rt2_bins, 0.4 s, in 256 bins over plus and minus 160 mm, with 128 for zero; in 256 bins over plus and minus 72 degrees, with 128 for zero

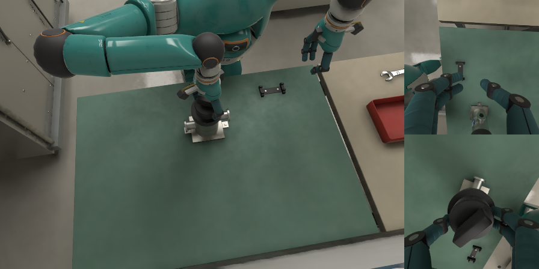R 339 -200 158, 0 0 -100, -99 -14 0, 63, tips 0 -41 145, 12 40 146, -12 38 146. L 368 118 214, 0 -1 -100, 96 -27 0, 30, tips 0 24 145, 12 -23 146, -12 -23 147. Base. Camera 680 -364 833, -36 15 -92, 41 91 -1

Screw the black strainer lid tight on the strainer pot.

0 128 128 128 129 129 46 158 128 128 128 128 128 128 128 128 128 128 128 128 128 128 128 194 128 128 128 128 128 128 128 128 128 128 128 128
